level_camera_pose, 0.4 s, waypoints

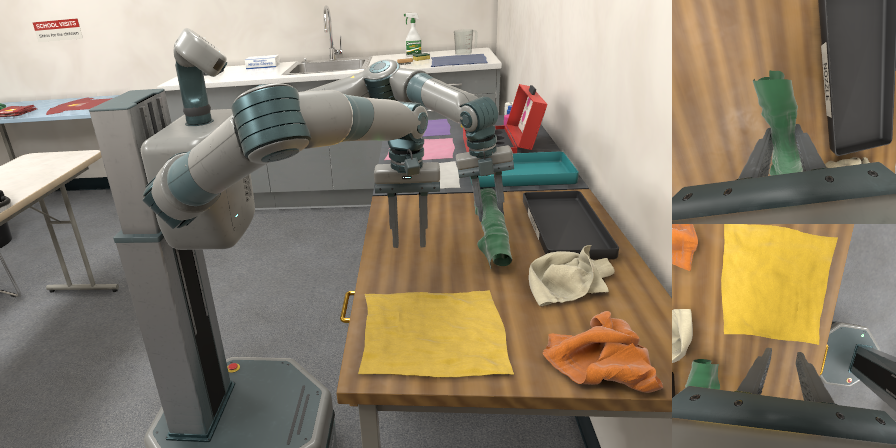R 108 541 1055, 0 100 0, -99 0 13, 45. L 338 599 1276, 14 99 -2, 98 -14 -14, 37. Base. Camera 1497, -4 42 91, 100 9 0
R527635514500600500401500513045 L584650569514599498598486486037 B500500500

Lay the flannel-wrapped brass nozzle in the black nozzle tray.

R527635514500600500401500514045 L584649569514599498598486486027 B516500501
